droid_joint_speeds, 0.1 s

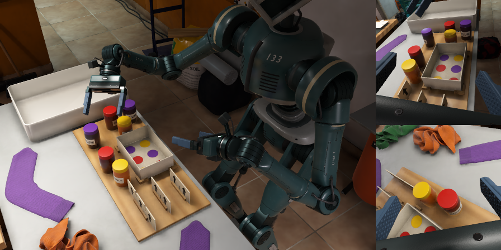R joints 37 34 -10 97 -108 77 -19, 578 -214 222, 53 64 -55, 70 -70 -14, 110. L joints 16 26 -11 128 -102 69 -54, 412 57 236, 32 -90 -29, -89 -18 -41, 110. Torso joints 394. Base. Camera 852 754 993, -40 -64 -65, -85 53 0

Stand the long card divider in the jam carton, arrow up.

[0.58, -0.39, -0.95, -0.71, 0.35, -0.11, -0.44, 0.00, 0.03, 0.00, 0.00, 0.00, 0.00, 0.02, 0.04, 0.00, -0.012, 0.000, 0.000, 0.00]
